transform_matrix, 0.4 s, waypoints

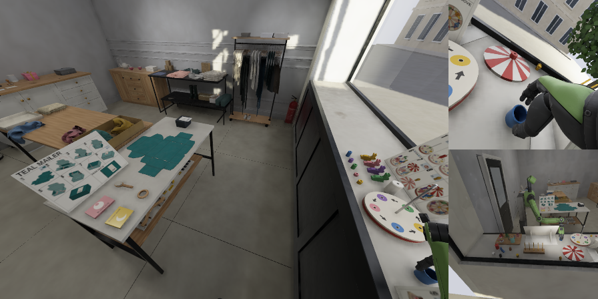R 474 -576 52, 0 0 -100, -14 -99 0, 52, tips 14 13 125, 24 80 126, 6 80 125, -10 40 66. Base. Camera 130 29 672, 73 26 -63, 34 -94 0
matrix: 0.989 -0.145 -0.003 0.474 -0.145 -0.989 0.000 -0.576 -0.004 0.000 -1.000 0.052; gripper: 0.052; thumb: 0.014 0.013 0.125; index: 0.024 0.080 0.126; middle: 0.006 0.080 0.125; ring: -0.010 0.040 0.066
base: 0.000 0.000 0.000

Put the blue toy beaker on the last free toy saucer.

matrix: 0.994 -0.112 -0.001 0.474 -0.112 -0.994 -0.006 -0.576 0.000 0.006 -1.000 0.038; index: 0.024 0.081 0.126; ring: -0.010 0.040 0.065
